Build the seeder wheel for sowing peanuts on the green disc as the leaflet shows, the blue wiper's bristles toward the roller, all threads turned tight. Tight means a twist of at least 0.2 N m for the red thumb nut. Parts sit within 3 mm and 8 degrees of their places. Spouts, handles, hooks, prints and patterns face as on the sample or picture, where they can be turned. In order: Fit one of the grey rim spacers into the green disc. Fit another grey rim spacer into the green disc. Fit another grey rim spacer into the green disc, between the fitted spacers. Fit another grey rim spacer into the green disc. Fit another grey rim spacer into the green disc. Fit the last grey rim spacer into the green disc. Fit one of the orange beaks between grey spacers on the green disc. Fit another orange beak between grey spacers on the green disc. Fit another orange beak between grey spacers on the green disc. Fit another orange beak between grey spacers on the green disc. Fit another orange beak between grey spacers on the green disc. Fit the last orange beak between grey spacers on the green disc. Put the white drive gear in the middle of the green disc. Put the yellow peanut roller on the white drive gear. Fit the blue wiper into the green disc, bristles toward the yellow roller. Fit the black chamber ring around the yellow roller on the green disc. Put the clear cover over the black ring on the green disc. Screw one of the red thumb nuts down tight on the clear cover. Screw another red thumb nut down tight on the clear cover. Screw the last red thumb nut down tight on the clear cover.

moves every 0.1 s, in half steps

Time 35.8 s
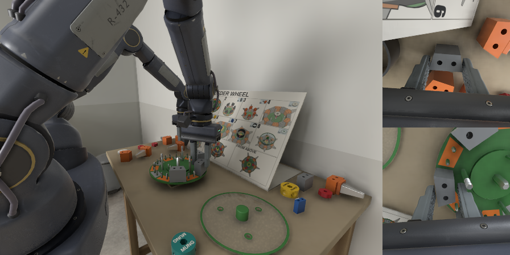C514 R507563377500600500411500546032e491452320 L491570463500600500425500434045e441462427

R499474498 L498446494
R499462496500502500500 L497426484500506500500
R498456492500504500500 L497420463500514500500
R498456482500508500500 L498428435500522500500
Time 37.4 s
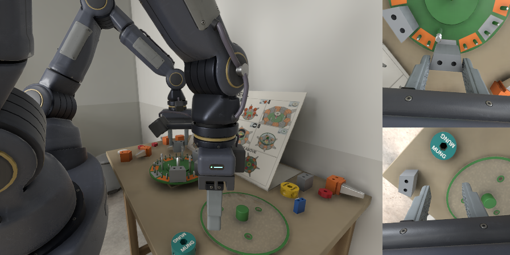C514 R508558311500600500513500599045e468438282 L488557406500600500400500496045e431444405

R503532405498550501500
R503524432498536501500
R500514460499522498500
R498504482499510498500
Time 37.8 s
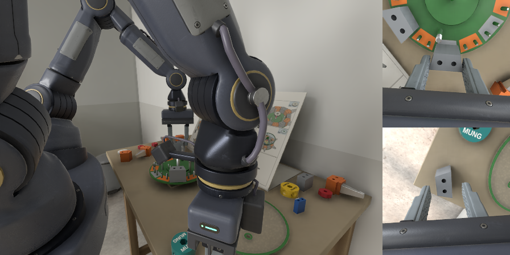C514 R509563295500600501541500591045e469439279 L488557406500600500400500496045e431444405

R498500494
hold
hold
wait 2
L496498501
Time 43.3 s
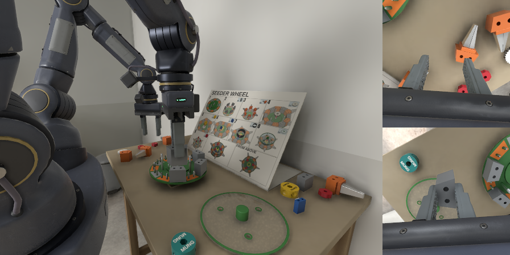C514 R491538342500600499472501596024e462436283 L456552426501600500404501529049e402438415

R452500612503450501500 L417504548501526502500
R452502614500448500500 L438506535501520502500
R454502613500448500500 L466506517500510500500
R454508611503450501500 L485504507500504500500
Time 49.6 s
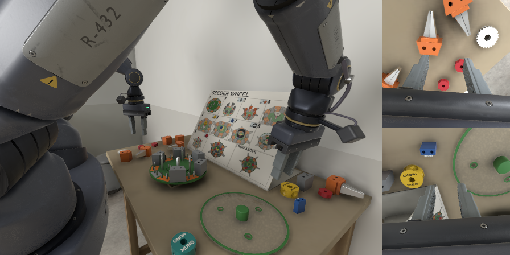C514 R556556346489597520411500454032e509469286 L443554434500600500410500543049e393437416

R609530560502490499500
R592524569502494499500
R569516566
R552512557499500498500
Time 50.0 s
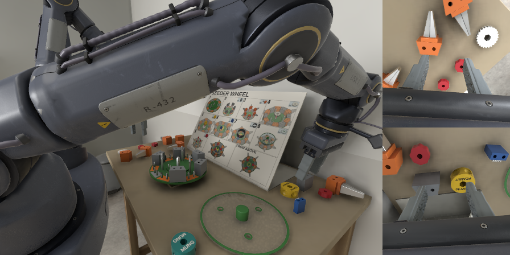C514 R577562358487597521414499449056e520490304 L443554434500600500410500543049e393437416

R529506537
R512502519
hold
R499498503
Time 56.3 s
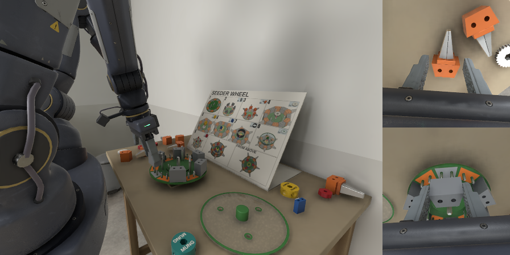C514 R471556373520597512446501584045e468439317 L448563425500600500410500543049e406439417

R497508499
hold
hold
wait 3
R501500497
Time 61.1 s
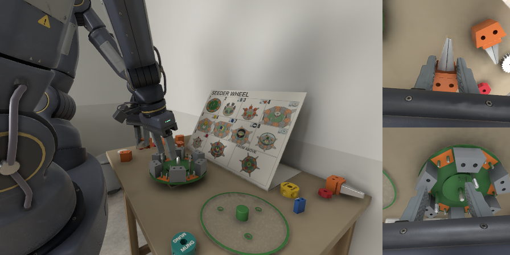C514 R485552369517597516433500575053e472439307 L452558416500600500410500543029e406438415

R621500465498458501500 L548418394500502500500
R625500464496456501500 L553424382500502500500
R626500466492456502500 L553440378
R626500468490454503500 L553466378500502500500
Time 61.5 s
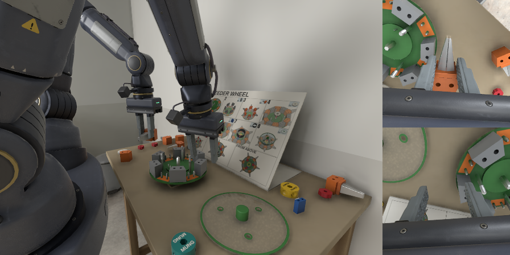C514 R511552362510598517414500550053e483444296 L463544392500600501410500544029e403435407

R626500472491454505494 L553492382
R626500474489456504500 L553508382498502501500
R625500479488456502500 L547526392
R625500483487456500500 L540544409499502498500
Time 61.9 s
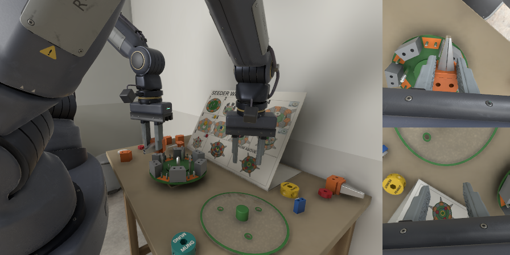C514 R539552356501599511402499520047e497454293 L473548368499600501411499546029e419437396

R626498487490456495500 L528544436499502498500
R630498494492456488500 L516532464
R632502498493458483500 L504516486
R635508501495458478500e549570528 L499506496
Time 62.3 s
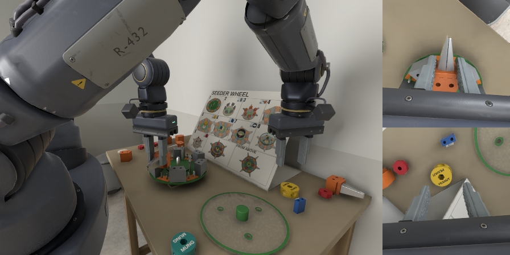C514 R567553354506600506401507488047e508467298 L476554360500600500411500546029e428440388

R636516505496456476500e548580531
R632526506497458478500
R618530508498462482500
R593528510498470488500
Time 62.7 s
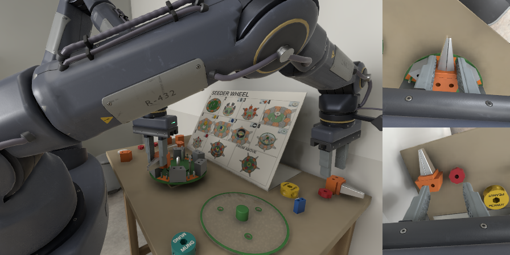C514 R593559354517598508410518460047e518485305 L476554360500600500411500546029e428440388

R571522511498476492500
R545512509496484495500
R523506505
R507500502499498496500
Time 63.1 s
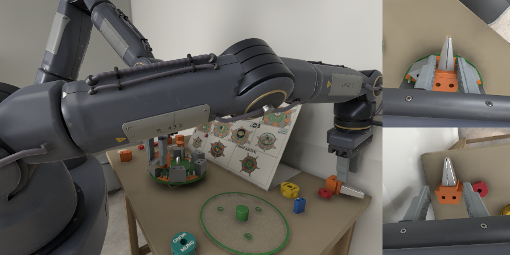C514 R602562354518598507414519452047e521501316 L476554360500600500411500546029e428440388

hold
hold
hold
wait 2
R496496501 L497500503
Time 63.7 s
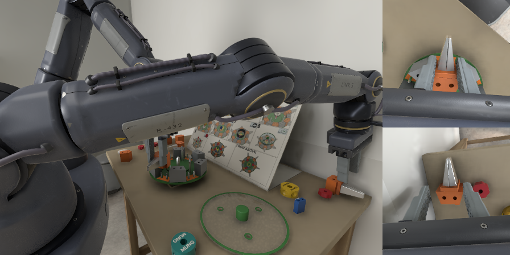C514 R602562355518598507415520452047e521501316 L476554360500600500411500546029e428440388

R494496502
L497498503
hold
hold
hold
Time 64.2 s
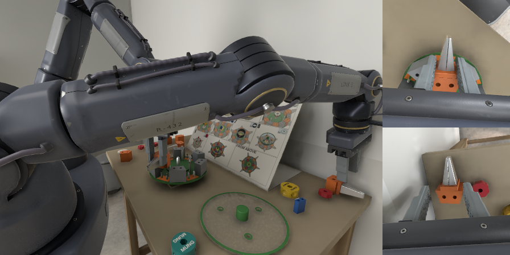C514 R602562355519598507415520452047e521500316 L476554361500600500411500546029e428440389

L497502499500502500500
L497506499
L498512501
R496498501 L499518503
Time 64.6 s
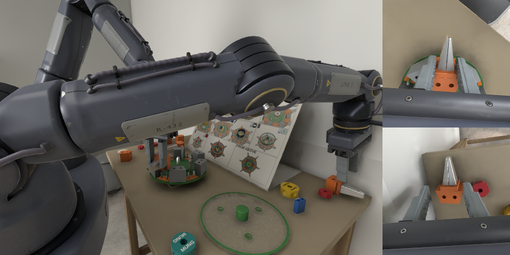C514 R602562355519598507415520452047e521500316 L476556361500600500412500547029e429440388

R496500501 L499522504
R496506499 L500524506
R497518499 L499520504
R497528499 L498514501
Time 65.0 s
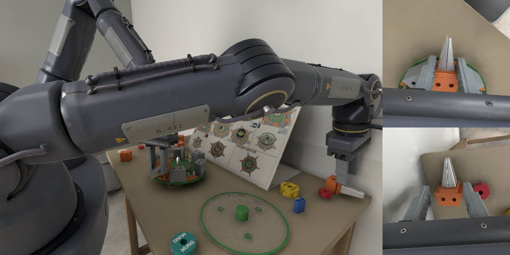C514 R602565355518598507415520452047e521501316 L476561362500600500412500547029e432442387

R497534499 L498512501
R497530499 L498514501
R496522499 L498516501
R496510501 L498516501
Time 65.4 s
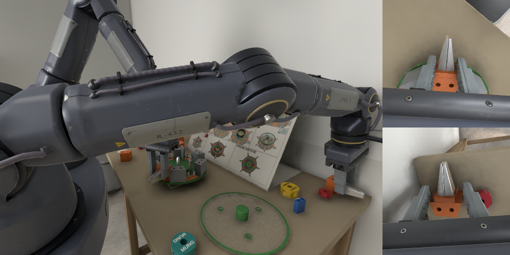C514 R602571355518598507415520452047e521504316 L477564362500600500412500547029e434444386

L496510501
R496498501
hold
R496498499500500500460
R496498499500500500460
R497498499500500500460
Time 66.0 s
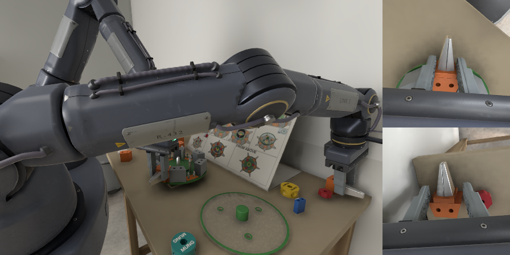C514 R602571355518598507415520452047e521504316 L477565362500600500412500547029e435444386

hold
R496498501500500500460
R496498501500500500467
hold
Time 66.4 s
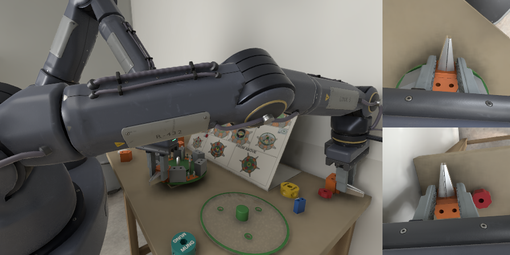C514 R602570355518598507415519452029e521504316 L476565362500600500412500547029e435444386

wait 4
L500502500500500500510
L500502500500500500507
hold
hold
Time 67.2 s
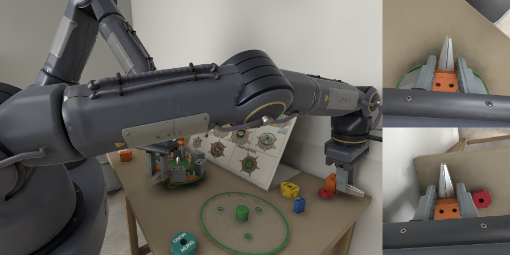C514 R602570355518598507415519452029e521505316 L476565362500600500412500547029e435444386

hold
L498498501
R498502501
R498498501 L498494501
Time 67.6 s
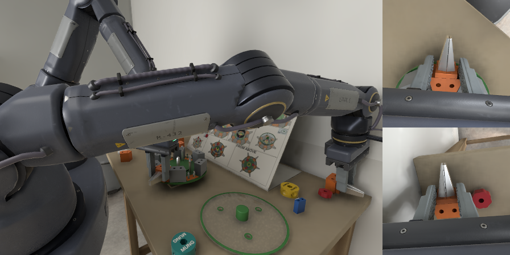C514 R602570355518598507415519452029e521505316 L476565362500600500412500547036e435444386

R494482500 L498486501e495496512
R485460499 L498472501
R467442494 L496462499
R442436489500498500500 L496456499
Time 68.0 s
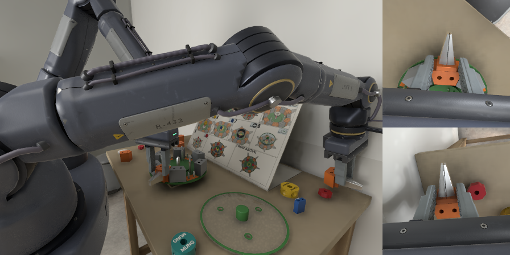C514 R599564354518598507415520452029e520495311 L477560362500600500412500547036e432442388

R418436486499498503500 L493456504
R392436484497498509500 L487458517500496500500
R377440483494498514500e462416447 L475468533500490500500
R369450485493498517500 L457482556500484500500
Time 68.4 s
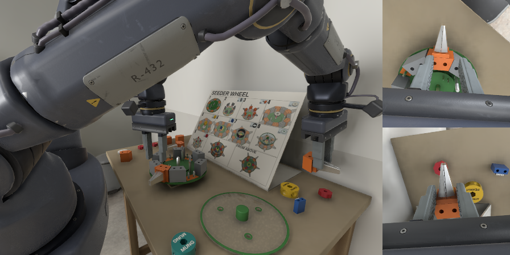C514 R578551351514599506415515450029e513474298 L474552365500600500410500544036e424439392

R367464490492498520500 L442492575500478500500
R367482496492498520500 L430496590500474500500
R371492504494498514500 L424500596500474500514
R371498510497498509500 L422506598500472500500
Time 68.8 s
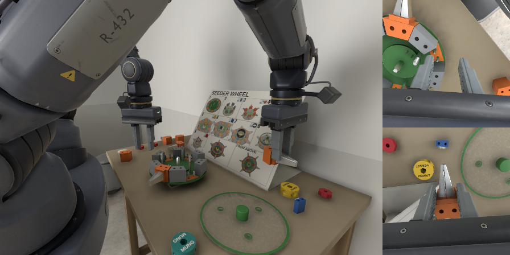C514 R551546351502600501414502449029e504461293 L461551383500600500404500528036e410435402

R373500516 L424512598500472500500
R375502521499498503500 L424522598500472500500
R378506524 L424530598503474501500
R377518529501498502500 L426538597503474501500
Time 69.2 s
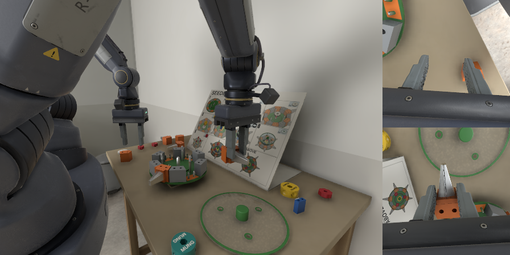C514 R525547355500600500415500448029e495453292 L445555405500600499400500507050e397435409

R390524529 L433538586502474499500
R407526525500498500500 L443532573502478499500
R431522520500498500500 L456524554501486502500
R459516511 L477514533501492502500
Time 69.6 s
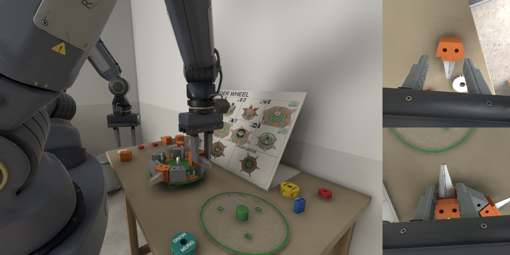C514 R505553361501600500415500447029e493450297 L433563421500600499400500492050e394436413

R480508504 L490506516
hold
L498498501502500499500
hold
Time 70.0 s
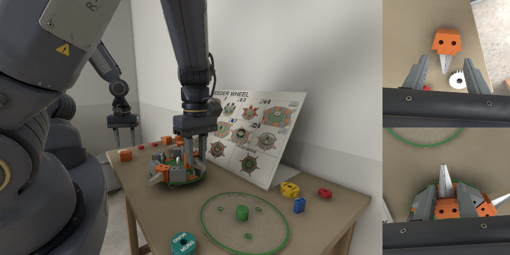C514 R503554362500600500415500447029e493451298 L432563423500600500401500490050e395436414

hold
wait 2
R501498497 L499500496
hold
hold
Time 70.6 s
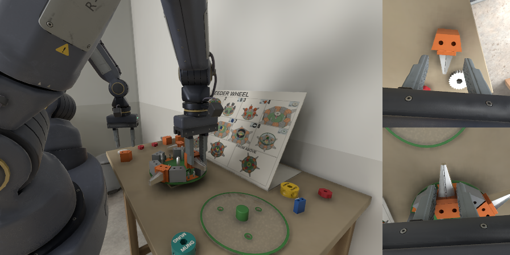C514 R503554362500600500415500447029e493451298 L432563423500600500401500490050e395436413

hold
R499502498
R499506496
R499512498
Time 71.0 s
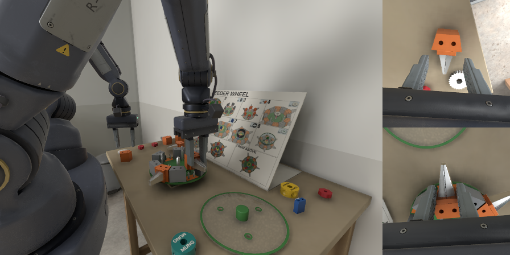C514 R503555362500600500415500447029e493451298 L432563423500600500401500490050e395436413

R498518501
R495522504 L499502498
R495520504e516514510 L499506498
R496516501 L499518498500498500500
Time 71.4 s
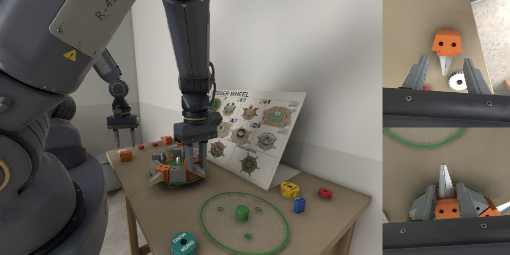C514 R503559362500600500415500447029e496453301 L432565422500600500401500490050e396436414

R497514499 L499528498
R497514499 L497534499
R497514499 L497532499
R499514498 L499522498
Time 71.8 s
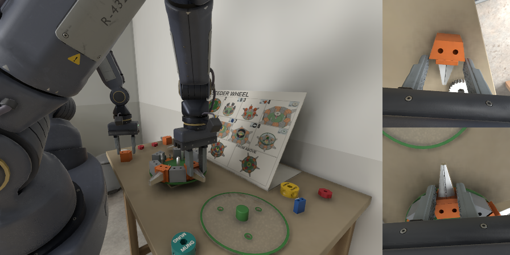C514 R502563362500600500415500447029e497454302 L432572422500600500401500489050e406439416

R500512500 L499510498
hold
L497500499
hold
L498500501500500500460
L500498500500500500460
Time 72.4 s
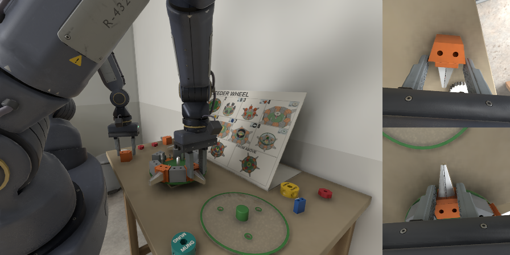C514 R503564362500600500415500447029e498455303 L432573422500600500401500489050e409439417

L499498498500500500460
hold
L497500499500500500460
L498500501500500500471
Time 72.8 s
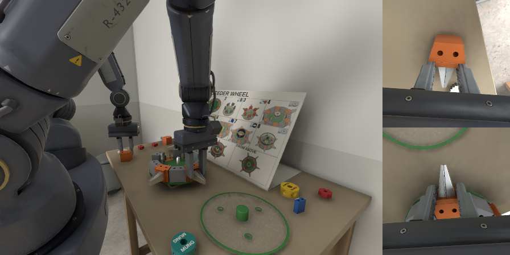C514 R503564362500600500415500447029e498455303 L432572422500600500401500489029e409439416

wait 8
R497502499500500500510
R497502499500500500507
hold
L499500498
hold
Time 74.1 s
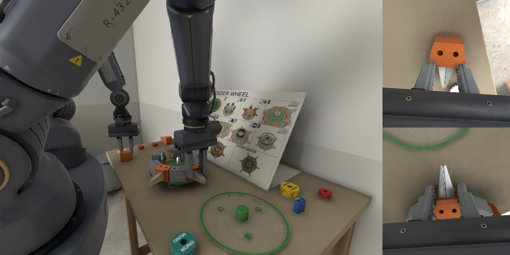C514 R503564362500600500415500447036e498455303 L432572422500600500401500489029e409439417

hold
R499496498 L499494498
R499492498 L501484497
R499482498 L513462494500496500500
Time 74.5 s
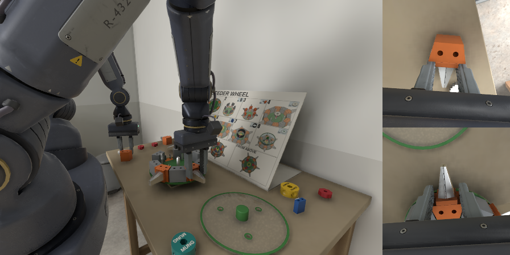C514 R503564362500600500415500447036e498455302 L433571422500600500401500489029e407439416

R497470499 L532436488500488500500
R500466500500502500500 L562422478500480500500
R504470499500508500500 L593422468500472500500
R515482495500522500500 L614440462500466500500
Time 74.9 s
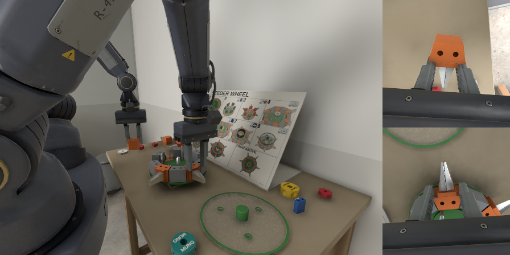C514 R503558362500600500414500449036e495453300 L445556418500600500403500475029e398436411

R527492491500540500500 L621466457500462500500
R541498489500560500500 L611488460499466498500
R551498488500576500500 L596496465499470498500
R556498486500584500500 L567502474499478498500
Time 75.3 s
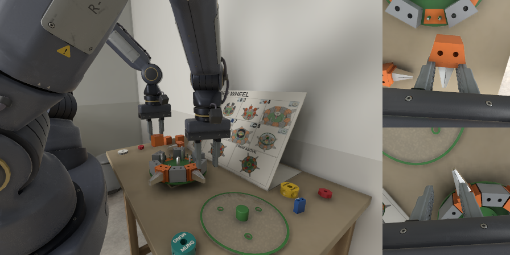C514 R511557360500600500401500488036e495452300 L469552409499600500413499452029e415437404

R558498486499586498500 L537510486499488498500
R558498486499590498500 L515510495
R558498486500590500500 L504504499502498499500
R558498486502588499500
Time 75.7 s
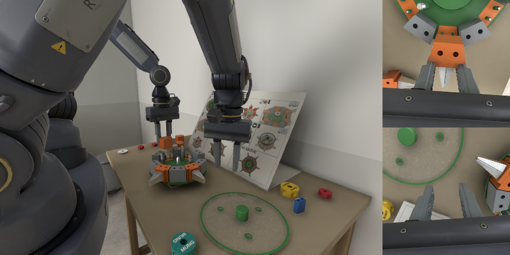C514 R524557357499600500414500551036e495452301 L474554407500600500416500446029e420438402

R558500486499588498500 L498498501500500500500
R556500486499588498500
R556500486500586500500e514512510
R558498486500588500500e514514510
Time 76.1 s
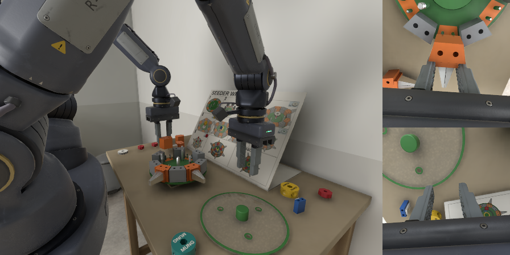C514 R537557354500600500463500593036e496453304 L474554407500600500416500446029e420438403

R558498486500588500500
R559498487499588498500
R558498486499588498500
R558498486500588500500
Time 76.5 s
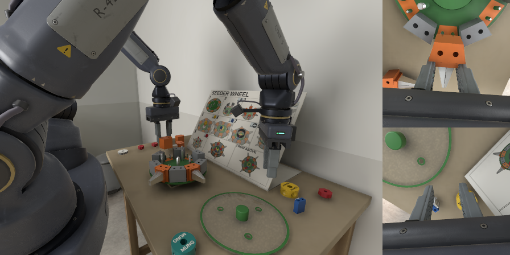C514 R550557350500600499528501596036e499457308 L474554407500600500416500446029e420438402

R558498486502586499500
R556502491499582498500
R546510500499570498500
R538518519500552500529
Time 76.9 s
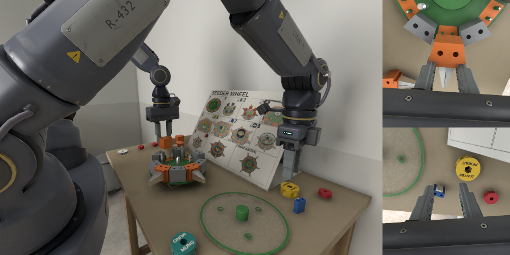C514 R562558349500600500577501564036e503462313 L474554407500600500416500446029e420438402

R527528540500530500500
R514528544499512498500
R507520534
R502506518
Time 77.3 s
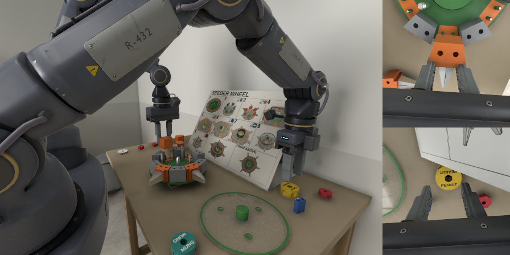C514 R566563356500600500585500553050e506469320 L474554407500600500416500446029e420438402

hold
hold
hold
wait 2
L499502498
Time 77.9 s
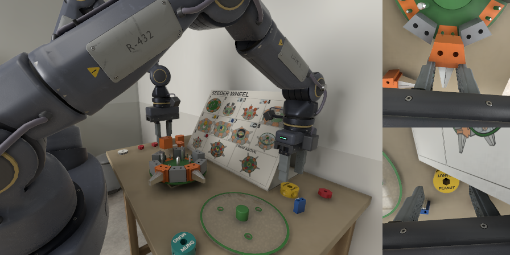C514 R566564357500600500585500553065e506470321 L474554407500600500416500446029e420438402

L499506498
L499512498
L499518498
L501522496
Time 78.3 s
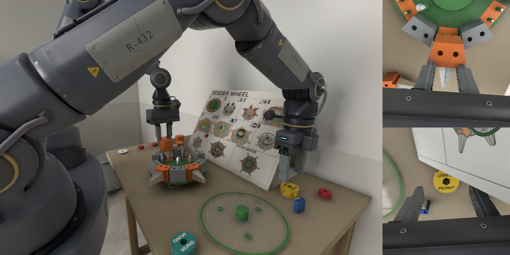C514 R566564357500600500585500553065e506470321 L474557407500600500416500446029e422439402

L500524494
L501520496
L499514498
L497512499
